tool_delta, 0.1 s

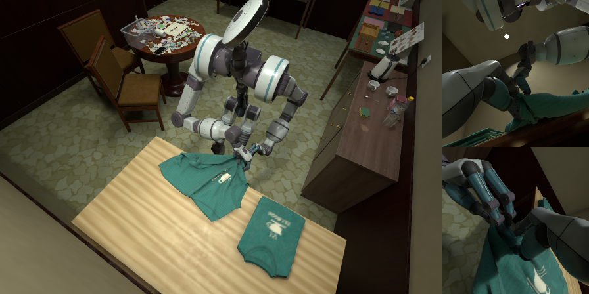R 191 1195 660, -17 95 -27, 84 -1 -54, 2, tips 13 47 151, 35 64 153, 5 75 156. L 235 1177 725, -70 0 -71, 1 100 0, 0, tips 13 -48 153, 31 -60 153, 8 -67 156. Base. Camera 2012, 4 83 56, 100 -5 0

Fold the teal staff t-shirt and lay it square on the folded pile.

R517501488499500499498t513536484i493481490m502482491 L504499479500499500500t513459480i498520489m500516491 B500500500
